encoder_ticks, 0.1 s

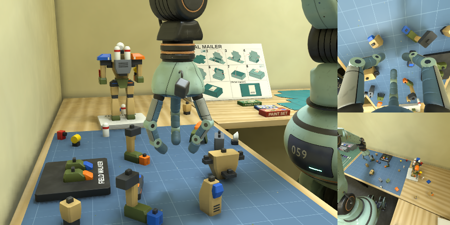R joints -9 27 95 -2 48 65, 498 82 904, 0 1 -100, 58 -82 0, 44, tips 0 -31 147, 26 15 146, -26 15 146. Torso joints 236. Base. Camera 776 585 1099, -45 -86 -23, -89 46 0
1946,2358,3129,2030,2596,2783,44,0,-31,147,26,15,146,-26,15,146,236,0,0,2048

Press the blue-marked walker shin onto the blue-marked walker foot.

1895,2336,3192,2016,2564,2798,44,0,-31,147,26,15,146,-26,15,146,236,0,0,2048
